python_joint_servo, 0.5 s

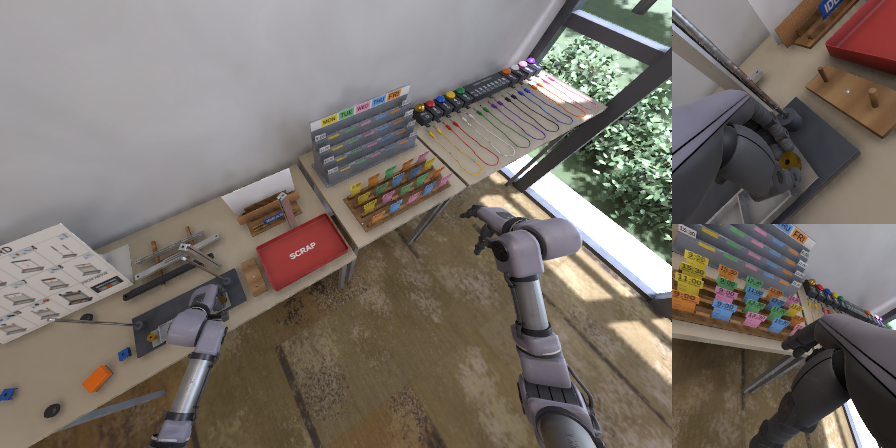R joints 8 35 117 30 -84 15, 500 -400 286, 0 0 -100, 100 0 0, 96, tips 15 -12 123, 26 105 124, 5 106 125, -16 106 122, -40 102 103. L joints -24 21 104 0 -47 33, 346 407 48, -1 0 -100, -95 -32 0, 19, tips 16 -30 124, 22 -64 125, 5 -63 125, -12 -41 60, -27 -38 55. Torso joints 532. Base. Head 0 63. Camera 223 0 885, 45 0 -89, 0 -100 0
right.servo_j([0.141, 0.607, 2.042, 0.527, -1.467, 0.264])
right.gripper.move(0.096)
right.move_thumb(0.015, -0.012, 0.123)
right.move_index(0.026, 0.105, 0.124)
right.move_middle(0.005, 0.106, 0.125)
right.move_ring(-0.016, 0.106, 0.122)
right.move_little(-0.040, 0.102, 0.103)
left.servo_j([-0.421, 0.367, 1.820, -0.003, -0.814, 0.574])
left.gripper.move(0.019)
left.move_thumb(0.016, -0.030, 0.124)
left.move_index(0.022, -0.064, 0.125)
left.move_middle(0.005, -0.063, 0.125)
left.move_ring(-0.012, -0.041, 0.060)
left.move_little(-0.027, -0.038, 0.055)
torso.move(0.532)
base.move(0.000, 0.000, 0.000)
head.move(0.000, 1.100)

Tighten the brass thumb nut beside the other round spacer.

right.servo_j([0.141, 0.607, 2.043, 0.525, -1.467, 0.263])
left.servo_j([-0.427, 0.628, 1.817, 0.775, -0.720, -0.316])
left.gripper.move(0.018)
left.move_index(0.022, -0.064, 0.124)
left.move_middle(0.005, -0.065, 0.125)
